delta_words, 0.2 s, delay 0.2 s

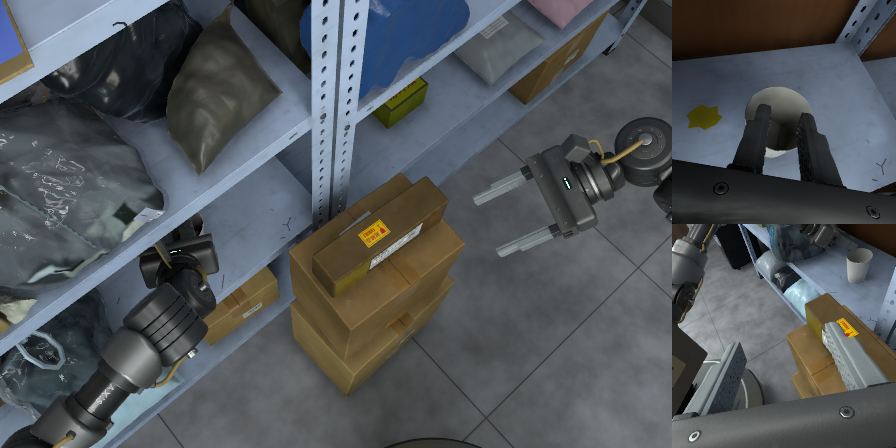R 241 808 342, -84 47 -28, -31 0 95, 70. L -229 1003 404, -20 60 77, 97 -1 26, 24. Camera 1646, 3 92 39, 100 -3 0

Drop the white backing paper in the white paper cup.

L up 1 near 1 tipaway 0 open 40
